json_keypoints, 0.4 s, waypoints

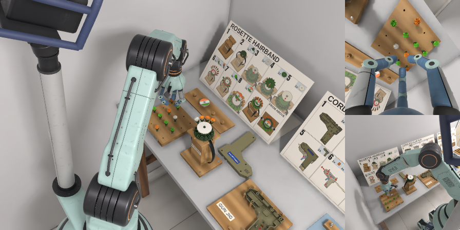R 390 340 915, -6 -2 -100, -20 98 -1, 26, tips 0 -22 146, 18 10 147, -18 10 147. Base. Camera -145 -451 1959, 36 53 -76, 83 -56 0
{"arm": {"points": [397.2, 342.5, 1034.4, 395.0, 317.3, 914.8, 385.6, 362.8, 914.4], "thumb": [0.0, -21.6, 146.3], "index": [18.3, 10.2, 146.8], "middle": [-18.5, 10.4, 146.7]}, "base": [0.0, 0.0, 0.000]}

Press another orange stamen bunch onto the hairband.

{"arm": {"points": [386.9, 358.1, 989.4, 390.5, 334.5, 869.5, 382.1, 380.2, 869.2], "thumb": [0.0, -21.7, 146.2], "index": [17.7, 10.5, 146.3], "middle": [-18.8, 10.5, 146.8]}}
